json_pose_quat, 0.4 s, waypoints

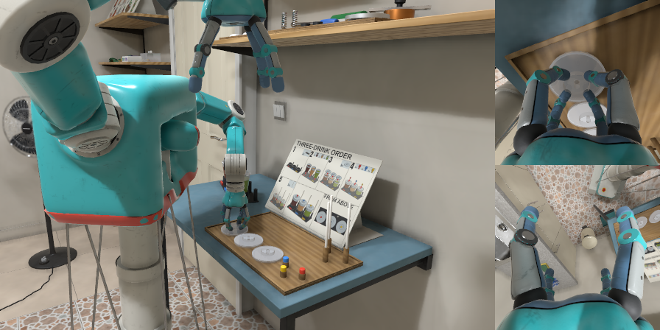R 302 -348 527, 0 0 -100, 54 84 0, 126, tips 0 -73 123, 72 0 123, 0 72 123, -72 0 123. L 215 298 27, -1 1 -100, 42 91 0, 33, tips 0 22 122, 24 0 122, 0 -24 122, -22 0 121. Base. Camera 374 -874 549, -10 96 -25, 99 10 0
{"right": {"position": [0.302, -0.348, 0.527], "rotation": [0.002, 0.281, 0.960, -0.001], "gripper": 0.126, "thumb": [0.000, -0.073, 0.123], "index": [0.072, 0.000, 0.123], "middle": [0.000, 0.072, 0.123], "ring": [-0.072, 0.000, 0.123]}, "left": {"position": [0.215, 0.298, 0.027], "rotation": [0.006, -0.217, -0.976, -0.002], "gripper": 0.033, "thumb": [0.000, 0.022, 0.122], "index": [0.024, 0.000, 0.122], "middle": [0.000, -0.024, 0.122], "ring": [-0.022, 0.000, 0.121]}, "base": [0.000, 0.000, 0.000]}

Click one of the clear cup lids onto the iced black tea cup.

{"right": {"position": [0.301, -0.348, 0.527]}, "left": {"position": [0.216, 0.300, 0.045], "rotation": [0.004, -0.216, -0.976, 0.001], "gripper": 0.018, "thumb": [0.000, 0.003, 0.112], "index": [-0.005, 0.000, 0.106], "middle": [0.000, 0.004, 0.106], "ring": [0.003, 0.000, 0.107]}, "base": [0.000, 0.000, -0.001]}
